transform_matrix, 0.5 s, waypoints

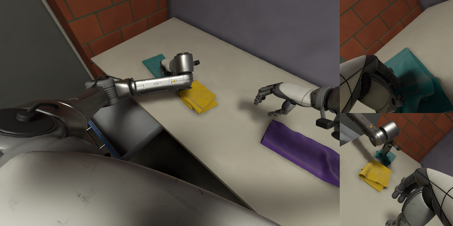R 533 -194 987, 9 12 -99, 57 81 15, 45, tips 14 20 134, 25 81 135, 6 81 135, -12 82 131. L 681 259 862, 10 14 -98, -57 -80 -17, 6, tips 18 -44 132, 25 -66 135, 6 -67 135, -12 -63 132. Base. Head 22 58. Camera 120 25 1431, 49 20 -85, 37 -93 0
right matrix: -0.816 0.571 0.092 0.533 0.579 0.806 0.124 -0.194 -0.004 0.154 -0.988 0.987; gripper: 0.045; thumb: 0.014 0.020 0.134; index: 0.025 0.081 0.135; middle: 0.006 0.081 0.135; ring: -0.012 0.082 0.131
left matrix: 0.815 -0.571 0.101 0.681 -0.580 -0.803 0.141 0.259 0.000 -0.173 -0.985 0.862; gripper: 0.006; thumb: 0.018 -0.044 0.132; index: 0.025 -0.066 0.135; middle: 0.006 -0.067 0.135; ring: -0.012 -0.063 0.132
base: 0.000 0.000 0.000
head: 0.384 1.011

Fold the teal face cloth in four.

right thumb: 0.013 0.020 0.134
left matrix: 0.761 -0.641 0.104 0.661 -0.649 -0.751 0.124 0.259 -0.002 -0.161 -0.987 0.873; gripper: 0.000; thumb: 0.019 -0.057 0.127; index: 0.023 -0.054 0.131; middle: 0.006 -0.062 0.133; ring: -0.012 -0.062 0.132
